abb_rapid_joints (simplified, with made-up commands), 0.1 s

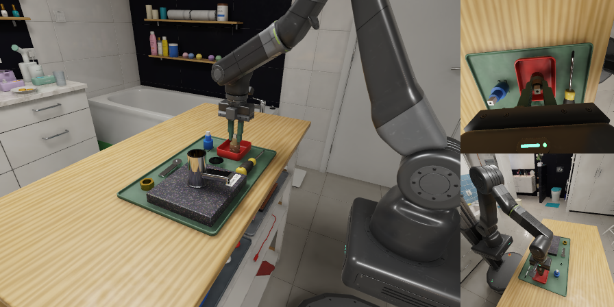R joints 10 42 80 0 59 -100, 571 -152 64, 0 0 -100, -100 0 0, 20. Torso joints 424. Base. Camera 240 570 419, 38 -80 -47, -89 -45 3
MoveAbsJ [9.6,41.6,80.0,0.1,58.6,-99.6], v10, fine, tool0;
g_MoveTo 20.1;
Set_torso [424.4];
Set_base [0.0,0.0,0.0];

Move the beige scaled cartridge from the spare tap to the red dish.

MoveAbsJ [9.6,41.7,80.0,0.1,58.4,-99.6], v20, fine, tool0;
g_MoveTo 38.1;
